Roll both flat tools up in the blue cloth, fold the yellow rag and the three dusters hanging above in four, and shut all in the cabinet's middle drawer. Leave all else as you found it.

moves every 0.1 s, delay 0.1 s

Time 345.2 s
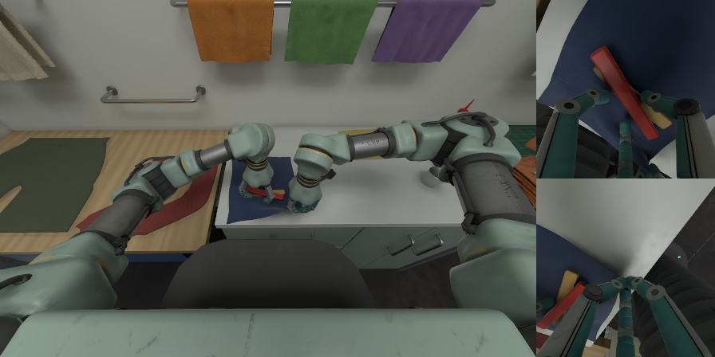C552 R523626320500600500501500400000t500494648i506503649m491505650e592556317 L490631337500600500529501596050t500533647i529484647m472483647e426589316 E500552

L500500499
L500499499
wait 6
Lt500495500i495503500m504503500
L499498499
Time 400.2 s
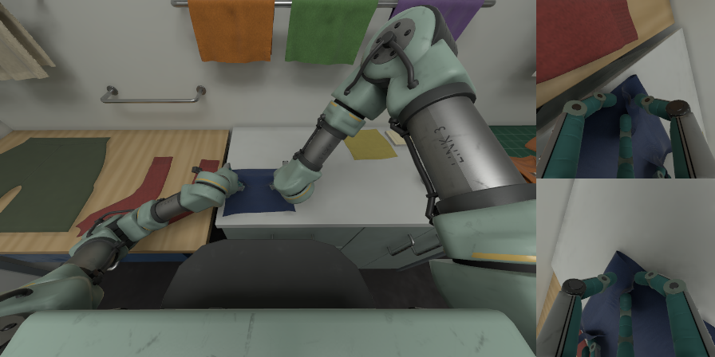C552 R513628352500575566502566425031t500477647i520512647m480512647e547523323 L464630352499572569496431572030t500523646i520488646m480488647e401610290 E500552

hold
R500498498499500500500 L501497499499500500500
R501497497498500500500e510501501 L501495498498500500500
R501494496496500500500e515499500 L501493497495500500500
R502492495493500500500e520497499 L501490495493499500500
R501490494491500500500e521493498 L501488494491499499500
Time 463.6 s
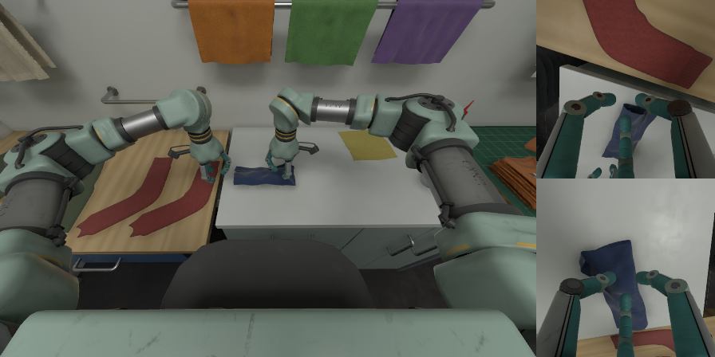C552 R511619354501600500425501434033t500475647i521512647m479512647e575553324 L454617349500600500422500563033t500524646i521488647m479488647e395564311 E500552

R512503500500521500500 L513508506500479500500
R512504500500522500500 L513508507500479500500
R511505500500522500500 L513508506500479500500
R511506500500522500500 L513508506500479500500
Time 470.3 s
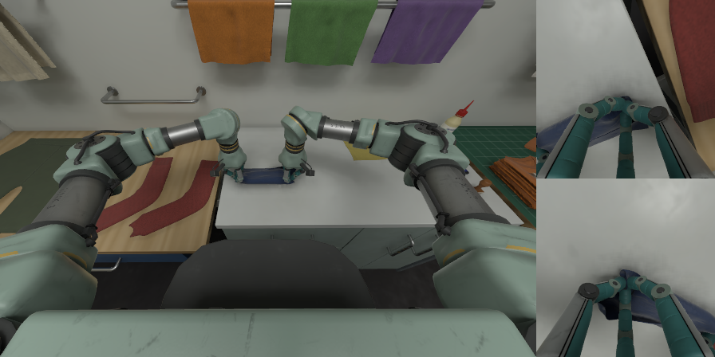C552 R519632356501600500400501499002t500492647i507506647m491505646e579565321 L468632357501600500400501499000t500501645i508496645m494496644e409569318 E500552

R500488499 L500489498m520512485
R499488499 L500488499
R500488499 L500488499
R500489499i475482478 L500488499m521513484
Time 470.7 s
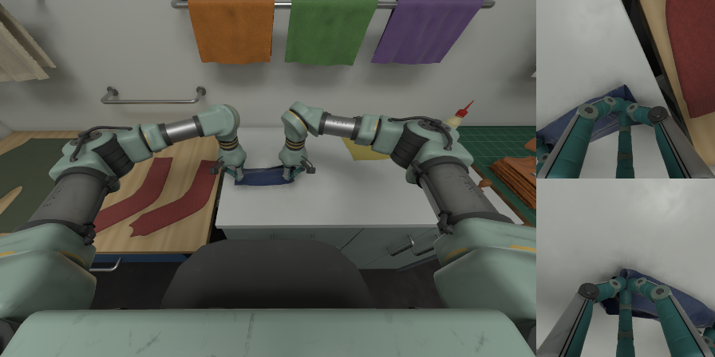C552 R518629356501600500400501499001t500493647i505507647m491505646e579563322 L468629356501600500400501499000t500501645i508496645m493495644e408567318 E500552

R500489499 L501489499
R500489499 L501489499
R500490499 L501490499
R500492499 L500492499t500485490i479511485m518511487
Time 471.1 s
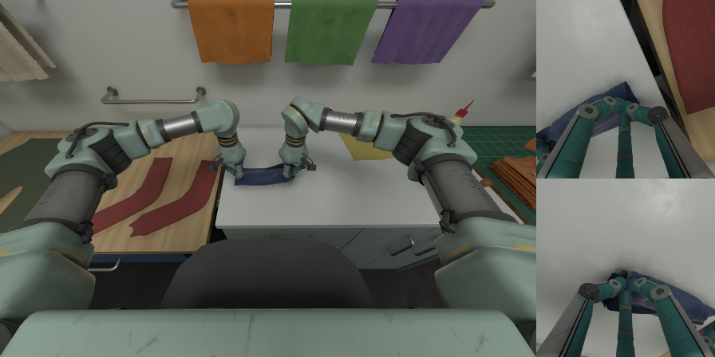C552 R518626356501600500400501499001t500493647i505507647m491505646e579561322 L469626356501600500400501499000t500501645i508496645m493494644e408565318 E500552

Lt500491494i486507491m510507493
Lt500498498i495502497m502502498
Lt500501499i499499499m498499500
Lm499499500
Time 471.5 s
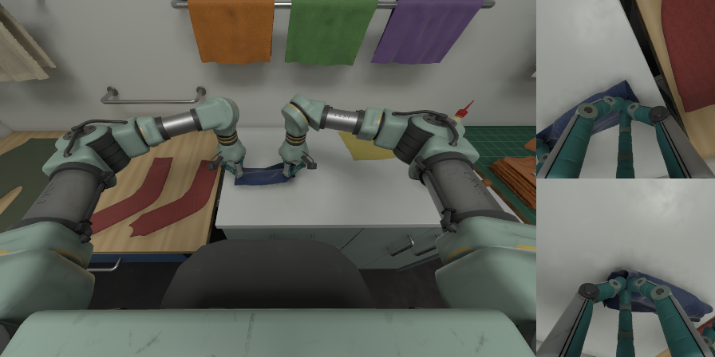C552 R518625356501600500400501499001t500493647i505507647m491505646e579560322 L468625356501600500400501499001t500503645i510496646m491494645e408564318 E500552

hold
Lt500503501i500498501m498498502
Li499498501m499499502
Li499499501m500500501
R500499498 Lt500500501i498501501m502502501
Li497502500m503502500
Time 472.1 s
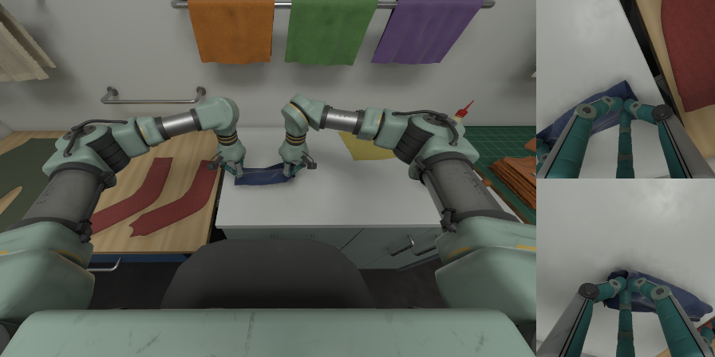C552 R518625356501600500400501499001t500493647i505507647m491505646e579560322 L468625356501600500400501499005t500506646i510493647m489493647e408564318 E500552

Li496503500m504502500
R500499499 Lt500499500i496503500m504503500
Lm504503500
Lt500498499i497502498m503502498
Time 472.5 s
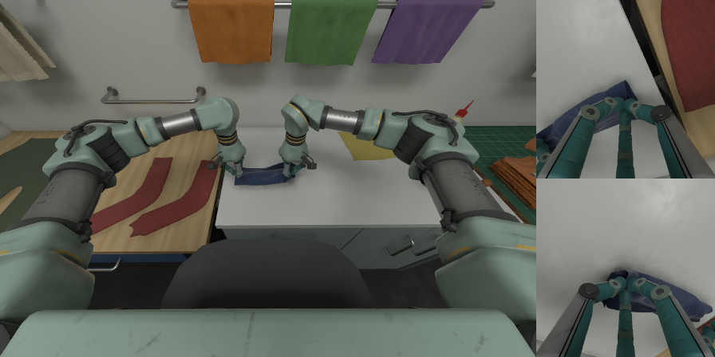C552 R518625356501600500400501499001t500493647i505507647m491505646e579560322 L468625356501600500400501499001t500507647i508495648m492495648e408564318 E500552

Lt500495498i494504496m505503497
Li494504496m505503496
hold
Lm505503497
L497496498500502500500
R500500499 L492494496500505500500
R501501499 L485489494500510500500
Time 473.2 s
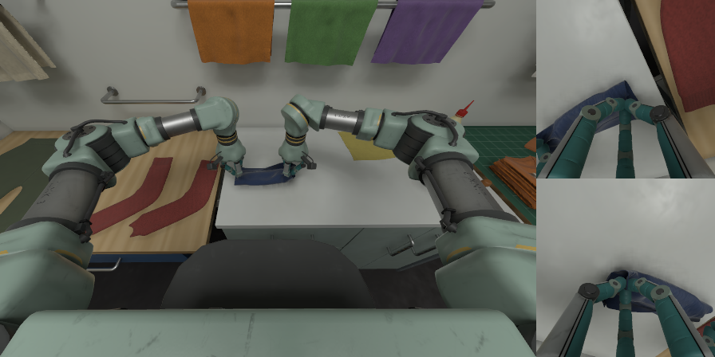C552 R518625356501600500400501499001t500493647i505507647m491505646e579560322 L468624356501600500400501500000t500506647i507496647m493495647e407564318 E500552

R501502499 L479486493500514500500i495503497
R501502498 L475483491501518500500
R501503498 L474483490501520500500
R501503498 L475484489500521501500
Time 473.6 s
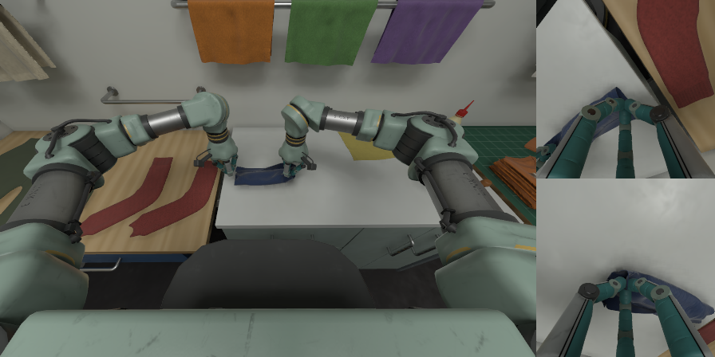C552 R518626356501600500400501499001t500493647i505507647m491505646e579561322 L460620354501600500402500518000t500506647i507495647m493495647e400562315 E500552

R501504499 L478485489500521501500t500497498
R501503499 L480487489500521501500
R502504499 L481487489500521500500
R501503498 L481488490500522500500i495503497
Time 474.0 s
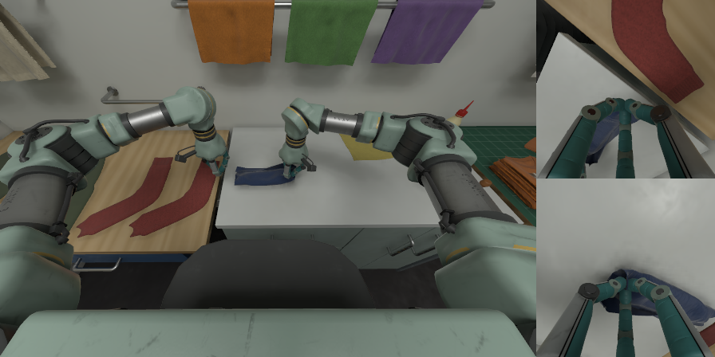C552 R519628356501600500400501499001t500493647i505507647m491505646e580562322 L453616351500600500409500541000t500506647i507495647m493495647e394560312 E500552

R502503498 L482488489500522500500
R502503498 L483489489500522500500
R502503499 L484489489500521500500
R502503499 L485489489500521500500t500497498
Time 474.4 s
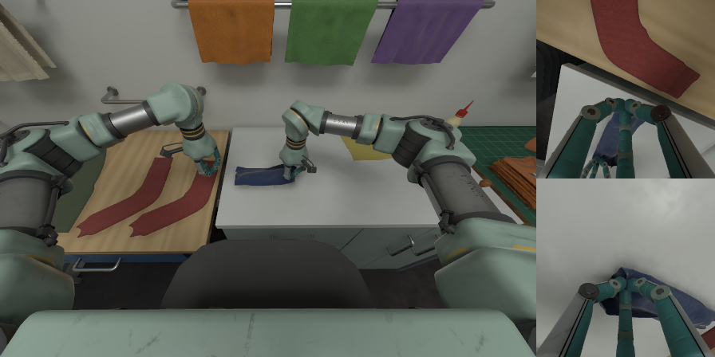C552 R519629356501600500400501499001t500493647i505507647m491505646e580563321 L448612348500600500421500562000t500506647i507495647m493495647e389560308 E500552

R502503499 L486490489500521500500
R502503499 L488491489500521500500
R502503499 L489492489500521500500
R502503499 L491493489500521500500
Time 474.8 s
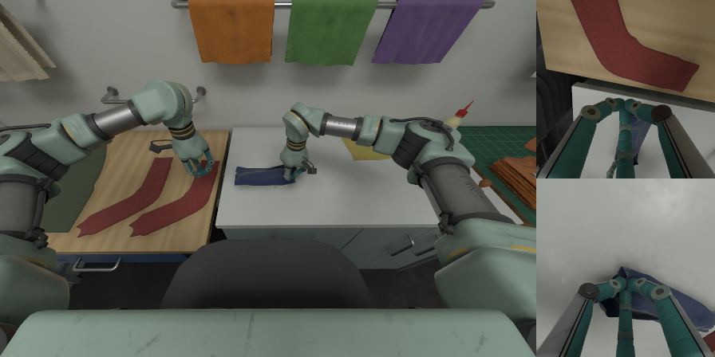C552 R520630356501600500400501499001t500493647i505507647m491505646e580564321 L443610345500600500438500579000t500506646i507495647m493495647e385559305 E500552

R503503498 L492494489500521500500
R503503498 L494495490501519500500i496502497
L496497491501517500500
R502501499 L498498492500513500500e499507498
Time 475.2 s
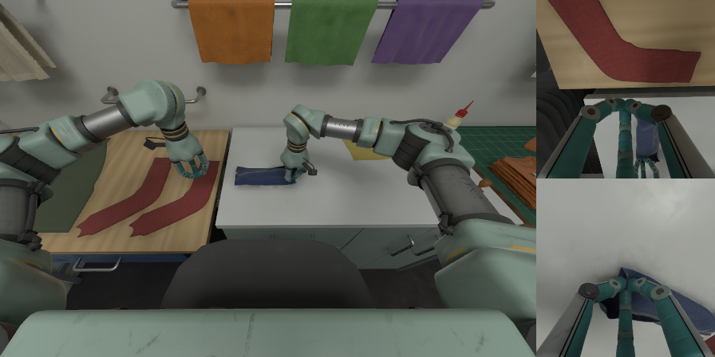C552 R520632356501600500400501499001t500493647i505507647m491505646e581564321 L441608342500600500457500590000t500506646i507495647m493495647e382560303 E500552

L500498494500510500500
R501500499
hold
hold
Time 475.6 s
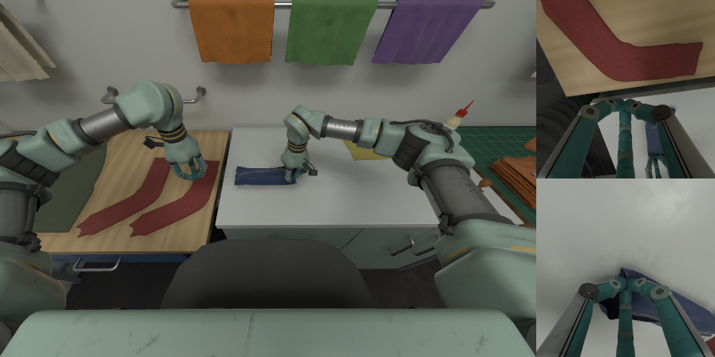C552 R521632356501600500400501499001t500493647i504507647m491505646e581565321 L440608341500600500465500594000t500506646i507495647m493495647e382561302 E500552

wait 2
Rt500518488i479484481m523487483
R502499499t500505494i493492491m510495492
Rt500489499i510502499m494504499
Rt500484501i517506501m488508501 Lm504503498
Rt500484501i519508502m485509502
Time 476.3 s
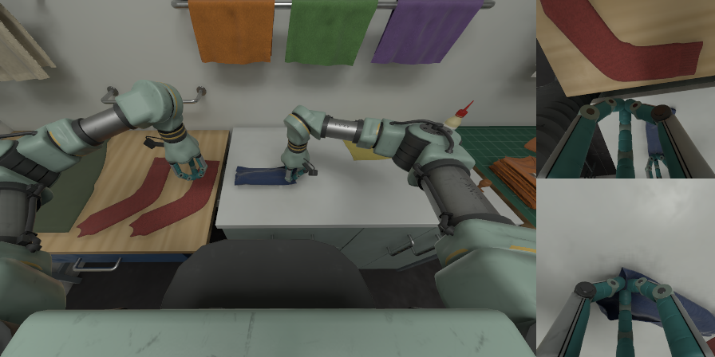C552 R521632356501600500400501499008t500487645i508506644m490506644e581565321 L440608341500600500465500594000t500506646i507495647m493495647e382561302 E500552

Rt500492501i510505502m491505502
hold
hold
hold
hold
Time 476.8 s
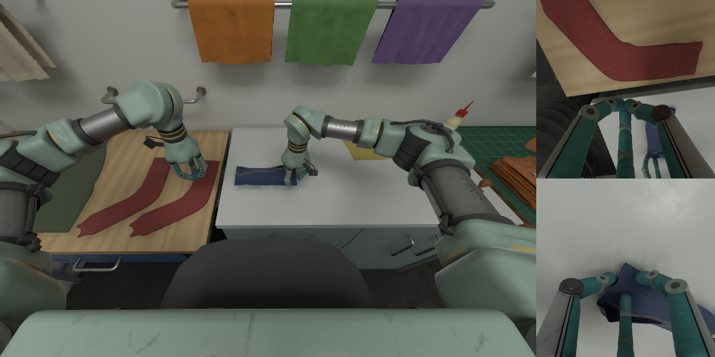C552 R521632356501600500400501499034t500475647i522512647m478513647e581565321 L440608341500600500465500594000t500506646i507495647m493495647e382561302 E500552

R501498499
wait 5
R502491498500498500500
R502483498500496500500
R502474498500492500500
R502471498500488500500
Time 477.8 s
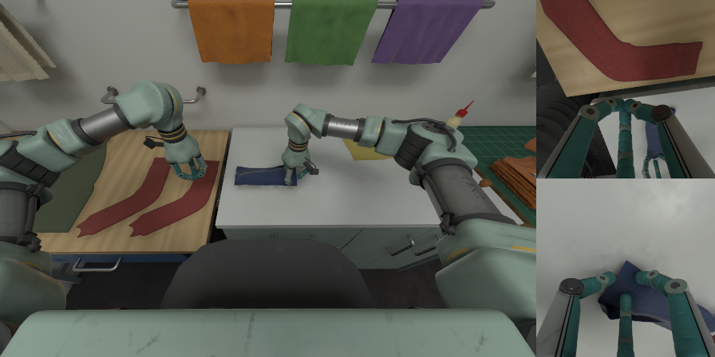C552 R521629356501600500400501496034t500475647i522512647m478513647e582562321 L440608341500600500465500594000t500506646i507495647m493495647e382561302 E500552

R501475498500484500500
R500482497500480500500 Lt500498498m504502497
R497488497500478500500
R496491497500477500500 Lm504502498
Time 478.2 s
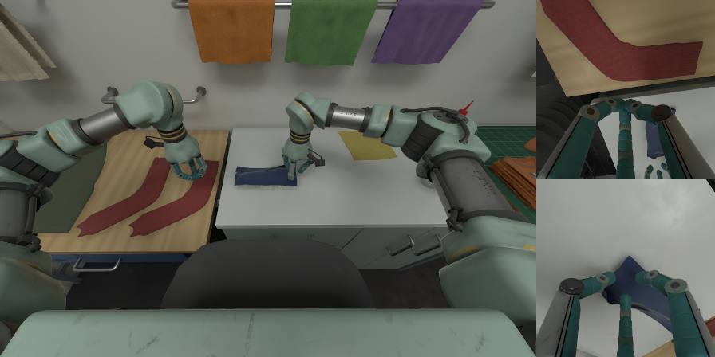C552 R521622355501600500402501478034t500475647i522512647m478513647e582556321 L440608341500600500465500594000t500507646i507495647m493495646e382561302 E500552

R493492497500477500500 Lt500497499
R492493497500477500500
R490494497500477500500
R488495497500477500500
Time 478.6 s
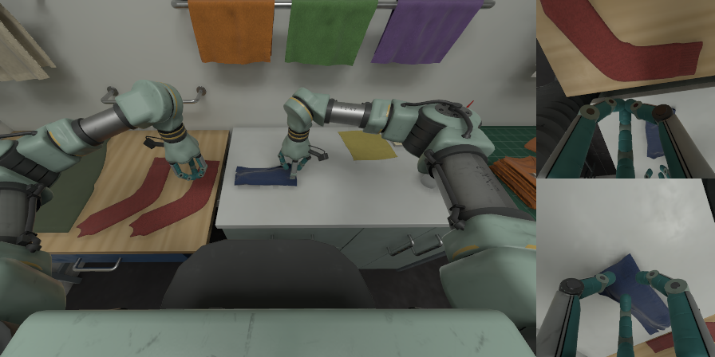C552 R519620355501600500411501454034t500475647i522512647m478513647e580553322 L440608341500600500465500594000t500507646i507495646m493495647e382561302 E500552

R486496497500477500500
R485496497500477500500
R483496497500477500500
R481497497500477500500
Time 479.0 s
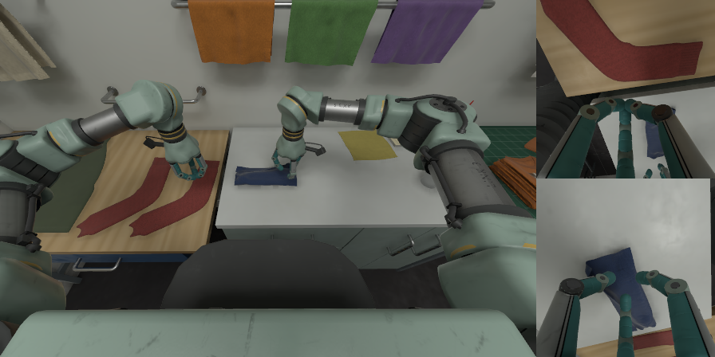C552 R515619354501600500424501435034t500475647i522512647m478513647e578552323 L440608341500600500465500594000t500506646i507495646m493495647e382561302 E500552

R480497497500478500500 Lm504503498
R480498497500480500500
R484498497500485500500
R488499497500489500500
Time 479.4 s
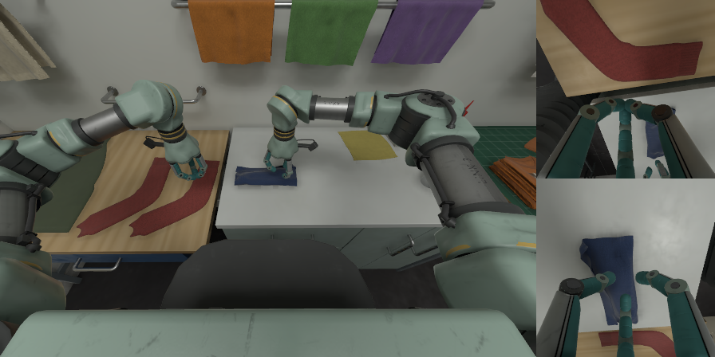C552 R508618354501600500445501417034t500475647i522512647m478513647e571550325 L440608341500600500465500594000t500507646i507495646m493496647e382561302 E500552

hold
R497499499500497500500
hold
hold
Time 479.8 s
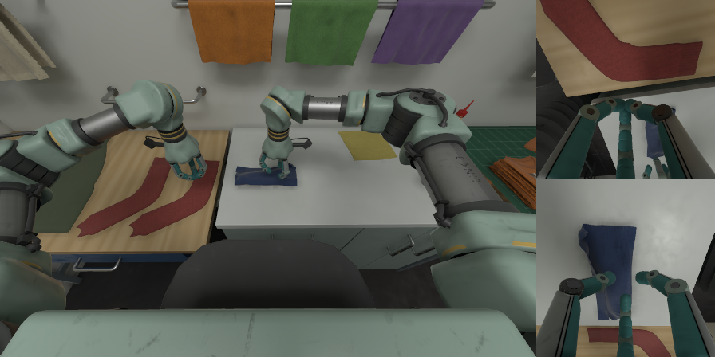C552 R505618353501600500451501413034t500475647i522512647m478513647e569550325 L441608341500600500465500594000t500507646i507495646m493496647e382561302 E500552

Li495503498
hold
Rt500498501i502501501m498501501
Rt500484504i514508504m486508504
Rt500463505i531518504m469518504
Rt500454500i540523499m458524499
